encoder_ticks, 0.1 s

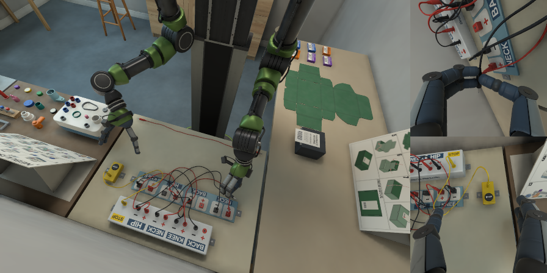R joints 30 -24 112 53 -85 43, 405 -258 142, 59 2 -80, 0 -100 -2, 126, tips 0 -75 145, 12 74 147, -12 74 147. L joints -6 -20 103 -14 -69 -17, 455 196 96, 77 -15 -63, -50 48 -72, 0, tips 0 9 126, 12 -8 130, -12 -8 130. Torso joints 788. Base. Camera 664 124 810, -52 -10 -85, -28 96 6
2393,1775,3319,2651,1078,2532,126,0,-75,145,12,74,147,-12,74,147,1978,1816,3224,1890,1263,1855,0,0,9,126,12,-8,130,-12,-8,130,788,0,0,2048

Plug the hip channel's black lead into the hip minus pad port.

2393,1775,3319,2651,1078,2532,126,0,-75,145,12,74,146,-12,74,147,1934,1780,3229,1941,1381,1931,0,0,-7,114,12,8,119,-12,9,119,788,0,0,2048
